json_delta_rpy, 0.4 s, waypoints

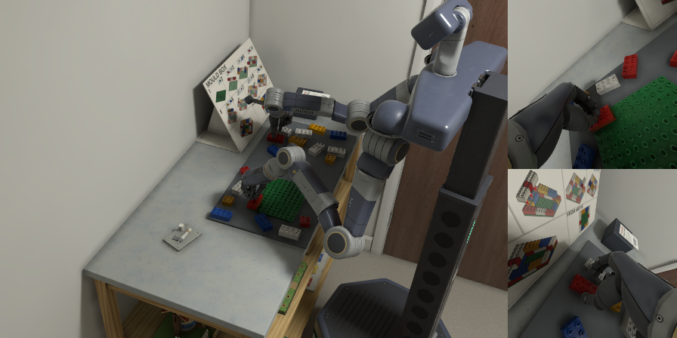R 611 -109 51, 0 0 -100, 28 -96 0, 38, tips 15 20 125, 24 74 126, 7 74 125, -10 40 66, -21 39 60. L 467 253 51, 3 0 -100, -98 -21 -3, 0, tips 14 -42 124, 23 -49 123, 5 -51 124, -10 -41 59, -21 -40 53. Base. Camera -300 1441 1269, 43 -66 -62, -83 -56 3

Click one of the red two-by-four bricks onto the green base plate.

{"right": {"position": {"x": 1.5, "y": 0.9, "z": -0.3}, "rotation": {"roll": -0.1, "pitch": 0.1, "yaw": 0.0}, "thumb": {"thumb_x": 0.1, "thumb_y": -0.1, "thumb_z": 0.0}, "middle": {"middle_x": 0.0, "middle_y": 0.1, "middle_z": 0.0}, "ring": {"ring_x": -0.1, "ring_y": -0.7, "ring_z": -0.2}, "little": {"little_x": 0.6, "little_y": -0.4, "little_z": -0.4}}, "left": {"position": {"x": 0.7, "y": -0.4, "z": 3.5}, "rotation": {"roll": -0.1, "pitch": 1.9, "yaw": -0.2}, "thumb": {"thumb_x": 0.0, "thumb_y": -1.8, "thumb_z": -0.9}, "index": {"index_x": 0.9, "index_y": -3.8, "index_z": 1.5}, "middle": {"middle_x": 0.0, "middle_y": -1.0, "middle_z": 0.5}, "ring": {"ring_x": -0.1, "ring_y": -0.4, "ring_z": 0.2}, "little": {"little_x": 0.0, "little_y": 0.2, "little_z": 0.9}}, "base": {"forward": -0.1, "left": -0.3, "turn_left": 0.0}}
